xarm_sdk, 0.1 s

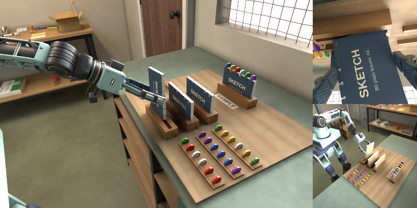R 505 96 117, 78 -24 -58, 19 97 -15, 104. Base. Camera 212 -377 457, 45 70 -56, 81 -58 -7
arm.set_servo_cartesian([505.2, 96.4, 117.1, -165.3, 53.2, -179.2])
arm.set_gripper_position(643)
base.move(0.0, 0.0, 0.0)

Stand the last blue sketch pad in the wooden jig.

arm.set_servo_cartesian([503.0, 96.0, 112.1, -165.8, 52.3, -180.1])
arm.set_gripper_position(608)
base.move(0.0, 0.1, 0.0)
